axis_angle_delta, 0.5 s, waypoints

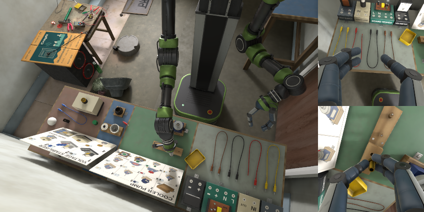R 687 -58 879, 0 0 -100, -86 -51 0, 6, tips 0 -12 146, 12 10 147, -12 12 147. L 477 330 1028, 71 0 -71, 0 -100 0, 39, tips 0 29 146, 12 -28 147, -12 -28 146. Base. Camera 840 57 1912, -34 -23 -91, -32 94 -12

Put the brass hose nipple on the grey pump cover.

right position: 0.1 0.0 8.9; rotation: -0.29 0.95 0.11 0.1; gripper: 0.0; thumb: 0.0 0.7 -0.3; index: 0.0 -0.5 -0.3; middle: 0.0 -0.6 -0.2
left position: 0.0 0.0 8.8; gripper: 4.0; thumb: 0.0 0.0 0.0; index: 0.0 0.0 0.0; middle: 0.0 -0.1 0.0
base: 0.0 0.0 0.0
